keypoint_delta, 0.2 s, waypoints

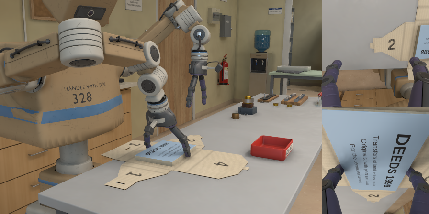R 18 320 1007, 17 93 33, -88 0 47, 114, tips 0 -66 147, 0 65 148. L 128 213 1221, -4 100 -8, -46 -9 -88, 126, tips 0 75 146, 0 -74 147. Base. Camera 338, 0 19 98, 100 0 0

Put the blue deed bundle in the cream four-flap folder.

R499500500504501498496500502t500498500i500502500 L500500500499500500499499500 B500500500
